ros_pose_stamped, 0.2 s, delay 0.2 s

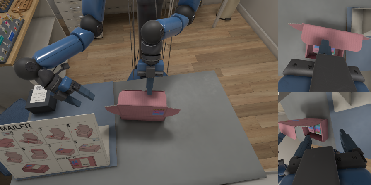R 529 -387 209, 19 57 -80, -5 -81 -58, 84. L 540 -109 244, 49 -9 -86, -18 -98 0, 0. Base. Camera 844 -177 761, -50 4 -86, 12 99 -2
right_pose: {position: {x: 0.5290, y: -0.3870, z: 0.2091}, orientation: {x: -0.948, y: 0.054, z: -0.083, w: 0.304}}
right_gripper: {position: 0.0843}
left_pose: {position: {x: 0.5400, y: -0.1092, z: 0.2440}, orientation: {x: 0.962, y: -0.086, z: 0.259, w: 0.023}}
left_gripper: {position: 0.0000}
base: {forward: 0.0000, left: 0.0000, turn_left: 0.000}

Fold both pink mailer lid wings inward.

right_pose: {position: {x: 0.5369, y: -0.3515, z: 0.2213}, orientation: {x: -0.947, y: 0.053, z: -0.090, w: 0.302}}
right_gripper: {position: 0.0910}
left_pose: {position: {x: 0.5684, y: -0.0546, z: 0.2577}, orientation: {x: 0.970, y: -0.105, z: 0.146, w: 0.165}}
left_gripper: {position: 0.0400}
base: {forward: -0.0001, left: -0.0001, turn_left: 0.000}
